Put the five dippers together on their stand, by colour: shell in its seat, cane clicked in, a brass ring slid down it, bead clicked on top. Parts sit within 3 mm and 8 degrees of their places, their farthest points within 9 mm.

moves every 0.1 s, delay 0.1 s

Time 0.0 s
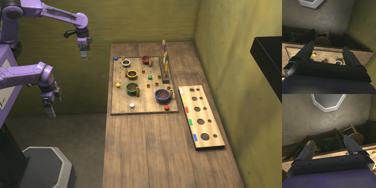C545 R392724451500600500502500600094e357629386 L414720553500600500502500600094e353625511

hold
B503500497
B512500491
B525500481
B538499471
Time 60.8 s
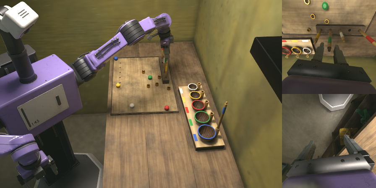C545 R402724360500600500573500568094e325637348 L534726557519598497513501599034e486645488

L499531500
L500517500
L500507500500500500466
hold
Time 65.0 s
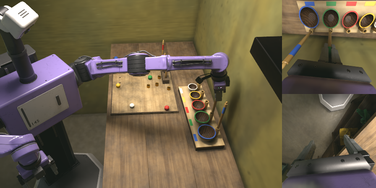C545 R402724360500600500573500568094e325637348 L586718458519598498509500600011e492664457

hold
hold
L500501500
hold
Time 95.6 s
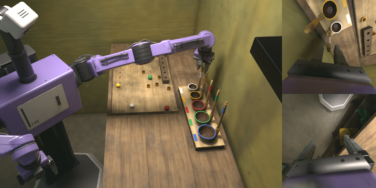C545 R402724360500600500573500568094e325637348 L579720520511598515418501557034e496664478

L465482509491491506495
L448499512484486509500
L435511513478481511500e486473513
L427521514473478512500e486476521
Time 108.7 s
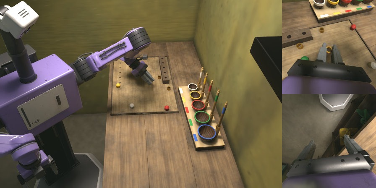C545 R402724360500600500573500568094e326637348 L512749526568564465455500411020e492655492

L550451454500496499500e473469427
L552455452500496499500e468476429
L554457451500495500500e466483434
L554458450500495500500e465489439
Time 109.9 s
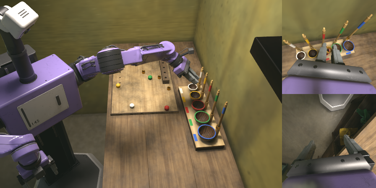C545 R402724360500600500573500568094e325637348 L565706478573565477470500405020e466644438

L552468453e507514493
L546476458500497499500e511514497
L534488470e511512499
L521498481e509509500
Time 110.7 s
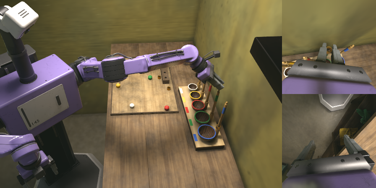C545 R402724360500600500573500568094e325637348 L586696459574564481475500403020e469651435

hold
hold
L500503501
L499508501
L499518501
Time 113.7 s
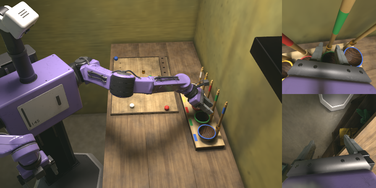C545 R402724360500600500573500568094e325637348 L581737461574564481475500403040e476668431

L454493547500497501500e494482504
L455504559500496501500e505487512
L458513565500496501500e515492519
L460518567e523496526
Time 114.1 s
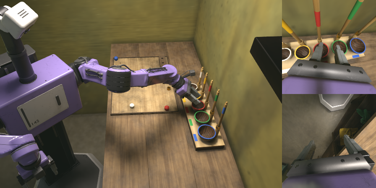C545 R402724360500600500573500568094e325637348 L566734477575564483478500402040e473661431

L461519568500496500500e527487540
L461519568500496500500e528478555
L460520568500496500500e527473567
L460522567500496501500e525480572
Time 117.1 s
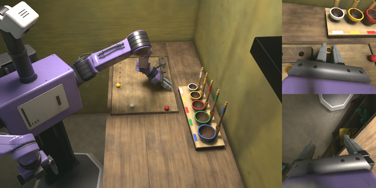C545 R402724360500600500573500568094e325637348 L539758525576564490487500401020e492654483

L524442475500502500500e476469458
L532440468500503500500e473472455
L539442462500504500500e472476458
L543445459500504500500e473482462
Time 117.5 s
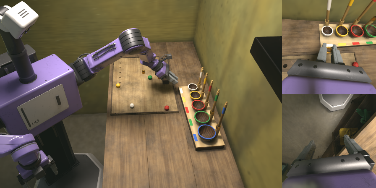C545 R402724360500600500573500568094e326637348 L547739517575565488484500401020e485645471

L544447458500504500500e475486466
L544447457500504499500e478490471
L544448456500504499500e481493475
L544448456500503499500e485496479
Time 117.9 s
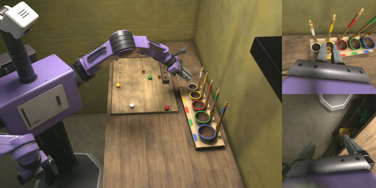C545 R402724360500600500573500568094e325637348 L561721503575565484480500402020e476639459

L545449456500503500500e489499483
L544451457500503500500e494501487
L540460461500503499500e499504491
L533471467500502499500e502506493
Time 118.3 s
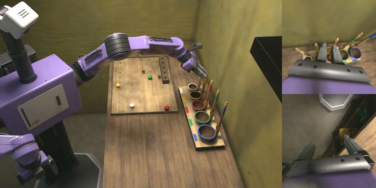C545 R402724360500600500573500568094e325637348 L576705488574565481476500403020e472639453

L523486477e504507495
L514497486
L507503494
L502504498
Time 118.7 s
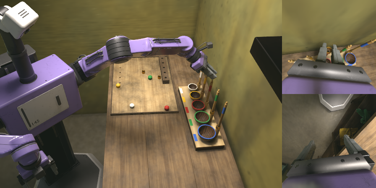C545 R402724360500600500573500568094e325637348 L584700481574565481475500403020e473641451

hold
hold
hold
L500505500
L501511501
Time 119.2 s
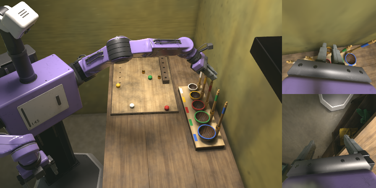C545 R402724360500600500573500568094e325637348 L584701480574564480475500403020e474641451

L501523501
L500534501e510511500
L500546500e514516499
L500554500e517521499
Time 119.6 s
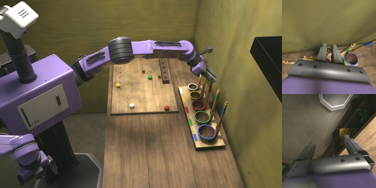C545 R402724360500600500573500568094e325637348 L584707481574564480475500403020e476643451

L500559500e520524500
L499560500e520526501
L499556500e519526501
L499549500e516524501
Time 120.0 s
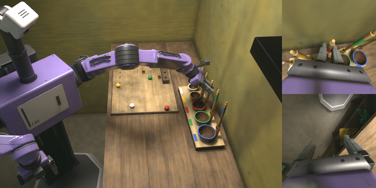C545 R402724360500600500573500568094e325637348 L584726480574564480475500403019e482650451

L499537500e512519501
L499525500e508514501
hold
L500505500
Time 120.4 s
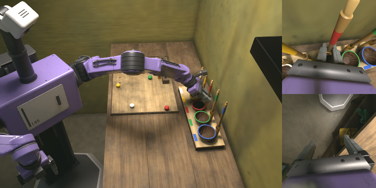C545 R402724360500600500573500568094e325637348 L584740481574564481475500403019e486657451

hold
hold
hold
L500501500500500500521
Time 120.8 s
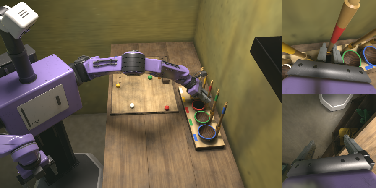C545 R402724360500600500573500568094e325637348 L584741481574564480475500403019e487658452

hold
hold
hold
L498498500
L493494502
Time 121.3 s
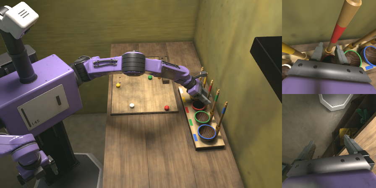C545 R402724360500600500573500568094e325637348 L584741481574564480475500403040e487658452

L485488505
L472482513
L459479523e484473501
L448484536e486473508
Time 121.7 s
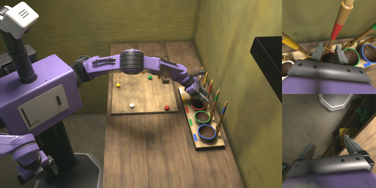C545 R402724360500600500573500568094e325637348 L580738482574564480475500403040e484654451

L443491546500501501500e492477516
L441501554e499483527
L442507559500502501500e506488535
L443512561e510493541
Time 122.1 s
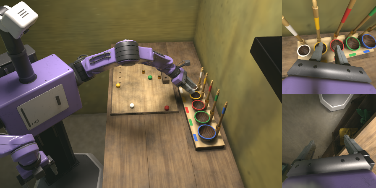C545 R402724360500600500573500568094e326637348 L562734496574564480474500403040e481646455

L444513561e513498546
L444514561500501500500e513502550
L444514561e513506553
L444514561500501500500e511510556
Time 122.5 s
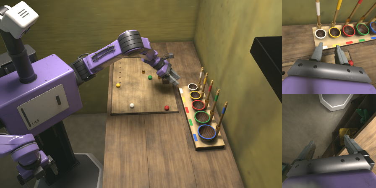C545 R402724360500600500573500568094e326637348 L544738516574564479473500404040e485644470

L444514561e509514558
L445514561500501501500e507518560
L445514561500502501500e504521561
L445515561e501526561
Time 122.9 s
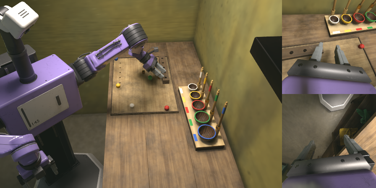C545 R402724360500600500573500568094e325637348 L525742537574564478472500404040e488648489

L446518559e497530561
L452521552e494532555
L460523543500500500500e493532547
L473521529
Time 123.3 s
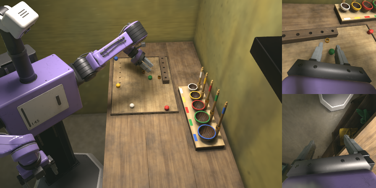C545 R402724360500600500573500568094e325637348 L508748556573564477470500405040e488657509

L484517517
L493511508
hold
hold
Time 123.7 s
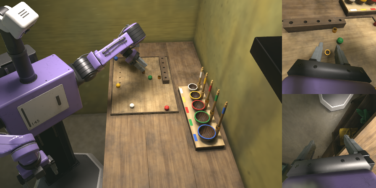C545 R402724360500600500573500568094e325637348 L501754564573564477470500405040e486665518

L500501500
hold
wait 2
L500506499
L500512499
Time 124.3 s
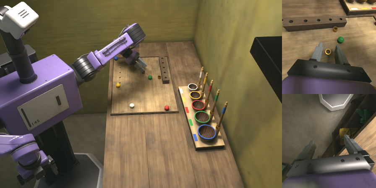C545 R402724360500600500573500568094e325637348 L500755564573564477470500405040e486665518

L499517499
L500517500
L500512500
L500506500500500500460
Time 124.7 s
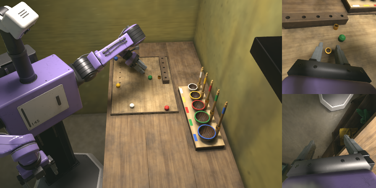C545 R402724360500600500573500568094e325637348 L500759564573564477470500405040e486668520

hold
hold
hold
L500499500
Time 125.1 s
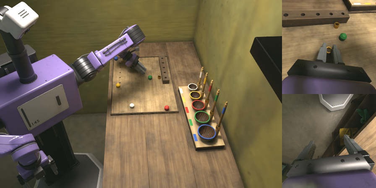C545 R402724360500600500573500568094e325637348 L500761564573564477470500405020e486668521

L500492499
L503482498
L511467491
L522455483
L535450472e506461453
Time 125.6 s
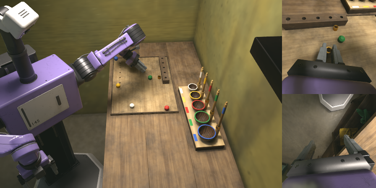C545 R402724360500600500573500568094e325637348 L501756563573565477470500405020e486665518

L546452464500500500500e505462444
L553457458e503466440
L556461456500499500500e499470439
L557463454e496475440
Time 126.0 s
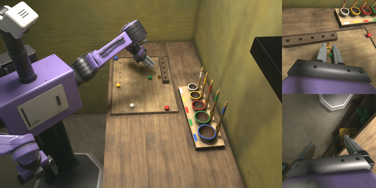C545 R402724360500600500573500568094e325637348 L515740553573565478471500404020e488652501

L558464454e493480441
L558464454500499500500e491485444
L558465454e490490447
L558465454e489493451
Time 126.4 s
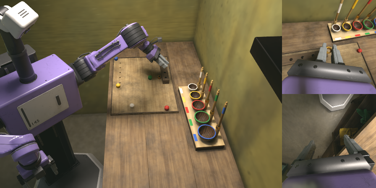C545 R402724360500600500573500568094e326637348 L534728538573565479472500404020e486645481

L559465454500499499500e489497456
L559464454e490500461
L558465454500499499500e492503465
L559466454500499500500e494506470
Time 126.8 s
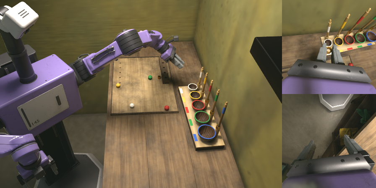C545 R402724360500600500573500568094e325637348 L554717522573565479473500404020e482643466

L558468454500499500500e497508476
L554475458e501511482
L546483463500499499500e503511487
L533494474e505511492
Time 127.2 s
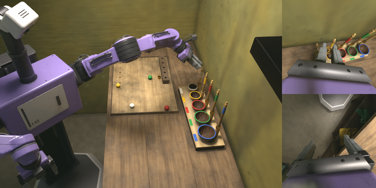C545 R402724360500600500573500568094e325637348 L573706507573565480474500404020e481646457

L520501485
L509504493
L503504498
hold
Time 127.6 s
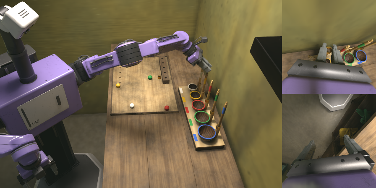C545 R402724360500600500573500568094e325637348 L582705500574565480474500403020e483649455

hold
hold
hold
L500504501
L500509501
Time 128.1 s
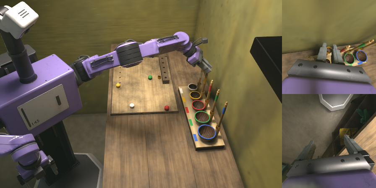C545 R402724360500600500573500568094e325637348 L582706500574565480474500403020e483649455

L500520501
L500530501e508512500
L500541500e511517500
L500550500e513521501
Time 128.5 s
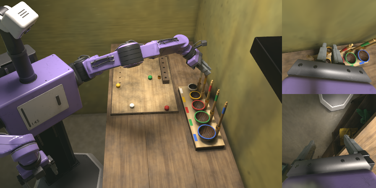C545 R402724360500600500573500568094e325637348 L582711500574565480474500403020e484651455

L500555500e515524503
L499556500e515525504
L499551500e513524504
L499544500e511521504
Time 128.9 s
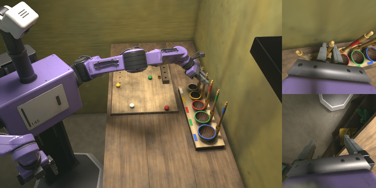C545 R402724360500600500573500568094e325637348 L582729500574565480474500403020e489658456

L499532500e509517504
L499521500
L499511500
hold
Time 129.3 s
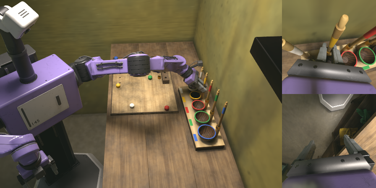C545 R402724360500600500573500568094e325637348 L582741500574565480474500403020e492664457

hold
hold
L500500500500500500520
hold
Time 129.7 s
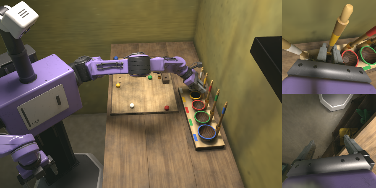C545 R402724360500600500573500568094e325637348 L582742500574565480474500403020e492665457

hold
hold
L499499501
L493494502
L485488505500500501500
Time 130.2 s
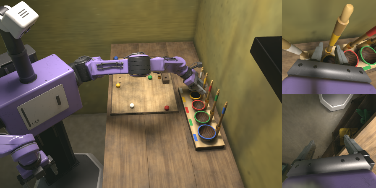C545 R402724360500600500573500568094e325637348 L582742500574565480474500403040e492665457

L472482511501499504500e490482494
L458480520502497508500e487478493
L447488534503494515500e489482495
L439499546504492523500e495490500
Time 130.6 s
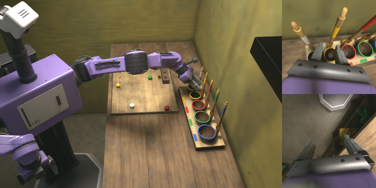C545 R402724360500600500573500568094e326637348 L572737505571569483476500403040e490660456

L437512555505491528500e503501507
L437520560505490531500e510509514
L437524562504489532500e515516520
L436524562503489532500e518521526
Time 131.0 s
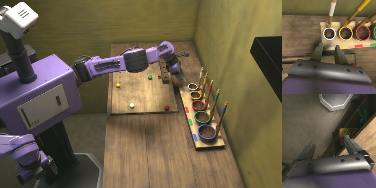C545 R402724360500600500573500568094e325637348 L552740522548587493486499401040e489658457

L436524561502489532500e518522532
L437524560502489531500e518525536
L445526553501491527500e516527537
L455527543501493521500
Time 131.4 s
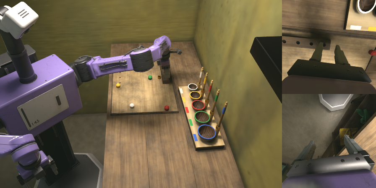C545 R402724360500600500573500568094e325637348 L531748542515599499499499400040e495665467

L470525527500496513500
L483519515
L493512506
L497507502
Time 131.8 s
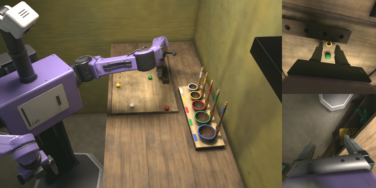C545 R402724360500600500573500568094e325637348 L522756552500600499504499400040e498672476

hold
hold
hold
hold
L500505500
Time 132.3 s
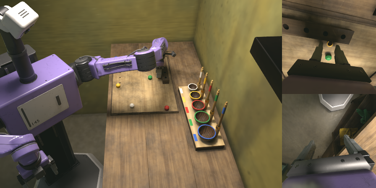C545 R402724360500600500573500568094e325637348 L521757552500600499504499400040e499673477

L500511499
L500517499
L500517499
L500513500
